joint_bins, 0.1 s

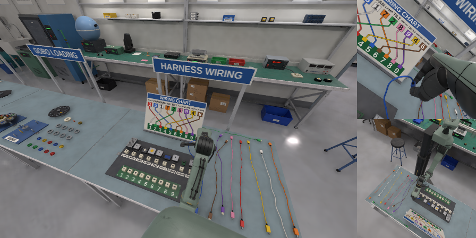R joints 91 15 121 5 -87 -6, 113 -574 954, 2 -22 -98, 12 -97 22, 4, tips 19 39 149, 21 70 150, 8 54 76, -14 52 68. Torso joints 596. Base. Head -68 42. Camera 61 -78 1583, 27 -69 -67, -93 -37 0

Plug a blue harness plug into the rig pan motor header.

128 128 127 128 129 128 0 128 128 128 128 128 128 128 128 128 128 128 128 137 128 128 128 128 128
